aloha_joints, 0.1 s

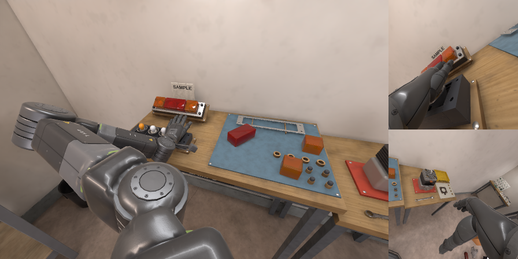R joints 122 26 -71 102 -95 107 -106, 431 -59 338, 0 0 -100, 100 0 0, 96, tips 15 -12 123, 21 106 124, 4 106 125, -13 107 122, -28 104 102. L joints 81 130 -120 128 -20 -56 122, 186 655 3, 27 48 -84, -42 -72 -55, 29, tips 56 -104 74, 26 -143 97, 4 -153 102, -17 -145 97, -39 -120 89. Torso joints 247. Base. Head 69 36. Camera 62 82 485, 25 76 -60, 93 -36 -7
[1.414, 2.271, -2.095, 2.234, -0.344, -0.986, 2.127, 0.30, 0.056, -0.104, 0.074, 0.026, -0.143, 0.097, 0.004, -0.153, 0.102, -0.017, -0.145, 0.097, -0.039, -0.120, 0.089, 2.132, 0.446, -1.231, 1.777, -1.666, 1.864, -1.850, 1.00, 0.015, -0.012, 0.123, 0.021, 0.106, 0.124, 0.004, 0.106, 0.125, -0.013, 0.107, 0.122, -0.028, 0.104, 0.102, 0.247, 0.000, 0.000, 0.000, 1.201, 0.621]

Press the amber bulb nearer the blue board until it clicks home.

[1.442, 2.250, -2.150, 2.199, -0.380, -0.987, 2.158, 0.30, 0.056, -0.104, 0.074, 0.026, -0.143, 0.096, 0.004, -0.153, 0.102, -0.017, -0.145, 0.097, -0.039, -0.123, 0.086, 2.134, 0.439, -1.232, 1.771, -1.667, 1.865, -1.850, 1.00, 0.015, -0.012, 0.123, 0.021, 0.106, 0.124, 0.004, 0.106, 0.125, -0.013, 0.107, 0.122, -0.028, 0.104, 0.102, 0.247, 0.000, 0.000, 0.000, 1.200, 0.621]
